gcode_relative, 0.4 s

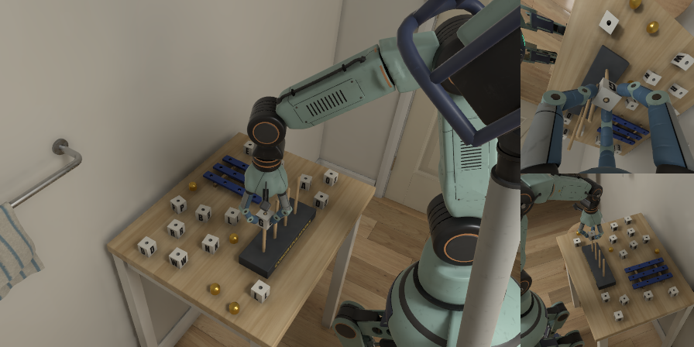R 359 96 163, -1 0 -100, 99 -12 -1, 34, tips 0 -24 146, 22 12 146, -22 12 146. Base. Camera 101 727 880, 30 -69 -66, -91 -42 3

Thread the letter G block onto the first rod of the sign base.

G91 G1 X0.5 Y0.1 Z-68.4 A0.0 B0.0 C0.0 S19.0
